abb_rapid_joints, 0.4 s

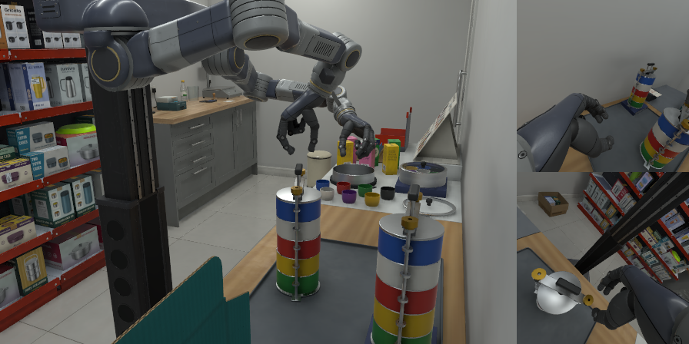R joints -3 103 -106 72 -45 92 59, 365 56 342, 11 7 -99, -98 -16 -12, 33, tips 15 23 124, 24 71 125, 6 71 125, -10 40 66, -21 39 59. L joints 89 68 -99 93 123 -49 -17, 451 253 289, -9 -70 -70, -97 23 -10, 32, tips 15 -23 124, 23 -70 125, 6 -70 125, -10 -41 66, -21 -39 59. Torso joints 781. Base. Camera 660 -882 575, -38 88 -29, 92 39 -2
T_ROB_R: MoveAbsJ [-3.1,102.9,-106.0,71.5,-44.9,92.0,58.6], vmax, fine, tool0;
T_ROB_R: g_MoveTo 32.6;
T_ROB_R: Set_thumb [15.0,23.2,124.4];
T_ROB_R: Set_index [23.5,70.8,125.3];
T_ROB_R: Set_middle [5.9,70.7,125.2];
T_ROB_R: Set_ring [-9.8,40.2,65.8];
T_ROB_R: Set_little [-21.0,39.0,59.3];
T_ROB_L: MoveAbsJ [88.7,68.0,-98.7,93.5,122.8,-48.9,-17.0], vmax, fine, tool0;
T_ROB_L: g_MoveTo 31.9;
T_ROB_L: Set_thumb [15.1,-23.3,124.3];
T_ROB_L: Set_index [23.4,-70.3,125.4];
T_ROB_L: Set_middle [6.5,-70.2,125.0];
T_ROB_L: Set_ring [-9.9,-40.6,65.7];
T_ROB_L: Set_little [-21.3,-38.6,59.2];
Set_torso [781.1];
Set_base [0.0,0.0,0.0];

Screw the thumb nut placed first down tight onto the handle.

T_ROB_R: MoveAbsJ [-8.1,100.9,-108.6,69.0,-48.9,94.7,53.3], vmax, fine, tool0;
T_ROB_R: g_MoveTo 32.7;
T_ROB_R: Set_thumb [15.2,23.1,124.4];
T_ROB_R: Set_index [23.6,71.0,125.3];
T_ROB_R: Set_middle [5.9,70.7,125.3];
T_ROB_R: Set_ring [-9.9,40.2,65.7];
T_ROB_R: Set_little [-20.9,39.0,58.7];
T_ROB_L: MoveAbsJ [88.8,68.3,-99.4,93.8,122.2,-47.9,-15.4], vmax, fine, tool0;
T_ROB_L: g_MoveTo 32.2;
T_ROB_L: Set_thumb [15.2,-23.6,124.3];
T_ROB_L: Set_ring [-10.0,-40.6,65.8];
T_ROB_L: Set_little [-21.0,-38.7,59.2];
Set_base [0.1,-0.1,0.0];
